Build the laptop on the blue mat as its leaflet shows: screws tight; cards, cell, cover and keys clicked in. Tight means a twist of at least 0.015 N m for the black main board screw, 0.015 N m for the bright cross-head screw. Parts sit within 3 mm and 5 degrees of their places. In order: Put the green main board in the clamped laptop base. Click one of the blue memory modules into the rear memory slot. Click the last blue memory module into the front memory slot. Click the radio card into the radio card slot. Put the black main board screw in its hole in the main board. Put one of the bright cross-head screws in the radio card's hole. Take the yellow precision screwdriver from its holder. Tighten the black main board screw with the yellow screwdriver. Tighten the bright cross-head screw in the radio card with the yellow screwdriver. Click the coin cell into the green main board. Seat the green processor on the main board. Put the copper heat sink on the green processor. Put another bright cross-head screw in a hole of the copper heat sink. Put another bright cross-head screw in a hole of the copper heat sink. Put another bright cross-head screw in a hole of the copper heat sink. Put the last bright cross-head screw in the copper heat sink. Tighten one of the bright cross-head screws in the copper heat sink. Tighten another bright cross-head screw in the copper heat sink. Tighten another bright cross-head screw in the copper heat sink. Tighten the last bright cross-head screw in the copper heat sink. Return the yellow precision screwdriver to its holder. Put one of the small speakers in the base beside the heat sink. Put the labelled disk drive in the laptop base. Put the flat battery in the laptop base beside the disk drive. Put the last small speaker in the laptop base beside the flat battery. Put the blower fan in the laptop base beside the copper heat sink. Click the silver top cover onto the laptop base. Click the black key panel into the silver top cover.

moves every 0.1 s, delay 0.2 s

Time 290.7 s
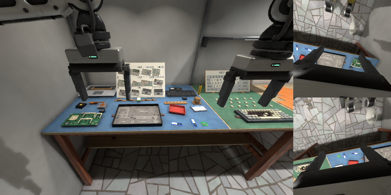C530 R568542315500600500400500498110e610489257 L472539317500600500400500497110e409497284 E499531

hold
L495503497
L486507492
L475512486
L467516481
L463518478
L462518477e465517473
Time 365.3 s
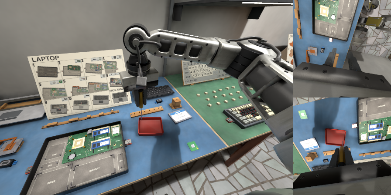C539 R493568325501600500409501459016e563525323 L413559269500600500530500405036e373522212 E483539

R461508469500469500500
R468515475500473501500
R479518483500480501500
R490518491500489501500
R497513498
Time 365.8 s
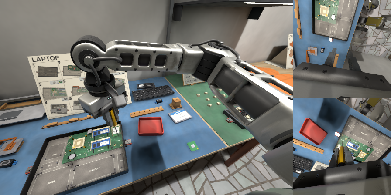C538 R471573308501600500447501415016e541527323 L413559269500600500530500405036e373522212 E483539

R500506500
R500501500500500500500
hold
hold
hold
R501502501
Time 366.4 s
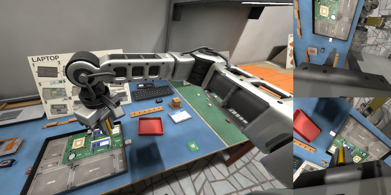C538 R468578305500600500456500410016e538530323 L413559269500600500530500405036e373522212 E483539

R501505501
R501507501
R501506500500504500500
R500503500500525500500
R500503500500547500500
R500503500500558499500
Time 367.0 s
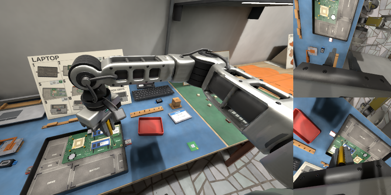C538 R469580305499600500454500411016e539531323 L413559269500600500530500405036e373522212 E483539

R501503500500560500500
R501503501500560500500
R501503501500560500500
R500503501500561499500
R500503500500561499500
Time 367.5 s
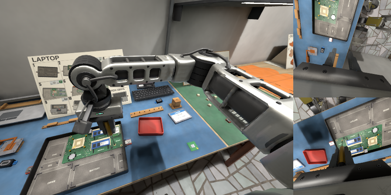C538 R469580306499600500400499491016e539531323 L413559269500600500530500405036e373522212 E483539

R501503500500561499500
R501502500500560500500
R501502500500560500500
R500502500500560499500
R500502500500561499500
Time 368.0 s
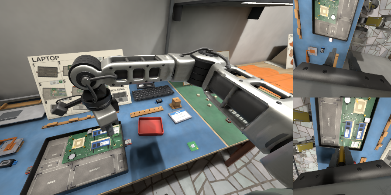C538 R469580305500600500449500586016e539531323 L413559269500600500530500405036e373522212 E483539

R500502500500561499500e500496500
R501502500500560500500
R501502500500560500500
R500502500500560499500
R500502500500560499500
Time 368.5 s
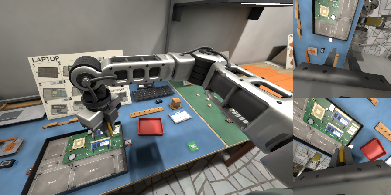C538 R469581305499600500555501583016e539530323 L413560269500600500530500405036e373522212 E483539

R500502500500560499500
R501502501500556500500
R501499501500536500500
R500496500500509499500
R500496500500477499500
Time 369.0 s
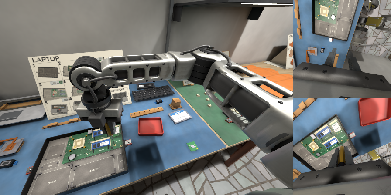C538 R469581305499600500599501489016e539529323 L413560269500600500530500405036e373522212 E483539

R500498500500453500500
R500499500500443500500
R500500500500441500500
R500500500500440500500
R500500500500440500500
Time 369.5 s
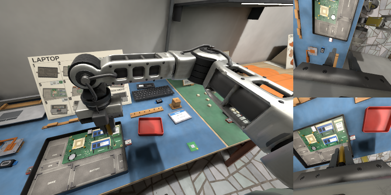C538 R469580306500600500597500524016e539529323 L413560269500600500530500405036e373522212 E483539

R500500500500440501500
R500500500500440501500
R500500500500441500500
R500500500500441500500
R500500500500440500500
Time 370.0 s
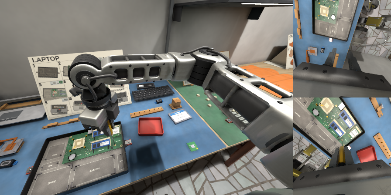C538 R469580306500600500509500600016e539530323 L413560269500600500530500405036e373522212 E483539

R500500500500440500500
R500500500500440500500
R500500500500440500500
R500500500500440500500
R500500500500440500500
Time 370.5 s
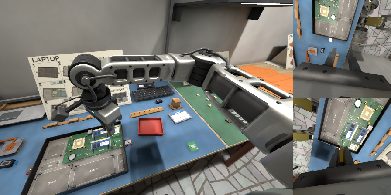C538 R469580306500600500414500552016e539531323 L413560269500600500530500405036e373522212 E483539

R500500500500441500500
R500500500500441500500
R500500500500440500500
R500500500501444500500
R500500500501465500500
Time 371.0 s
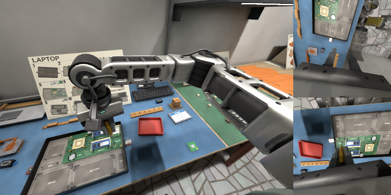C538 R469580305500600500416500446016e539531323 L413560269500600500530500405036e373522212 E483539

R500500500500487500500
hold
hold
R500503500
R500506500500504500500
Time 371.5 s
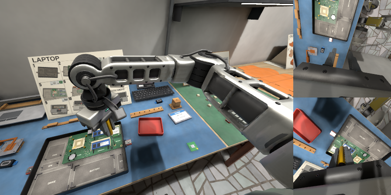C538 R469580306500600500456500410016e539532323 L413560269500600500530500405036e373522212 E483539

R500505500500525500500
R500502500500547499500
R500502500500558499500
R500502500500560500500
R501502500500560500500
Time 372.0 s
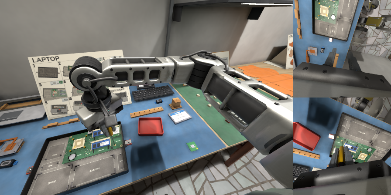C538 R469581306499600500435500424016e538532323 L413560269500600500530500405036e373522212 E483539

R500502500500560500500
R500502500500561500500
R500502500500561500500
R501502500500560500500
R501502500500560500500
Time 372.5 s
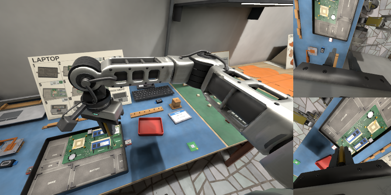C538 R469581305500600500403500524016e538532323 L413560269500600500530500405036e373522212 E483539

R500502500500560500500
R500502500500560499500
R500502500500561499500
R501502500500561500500
R501502500500560500500
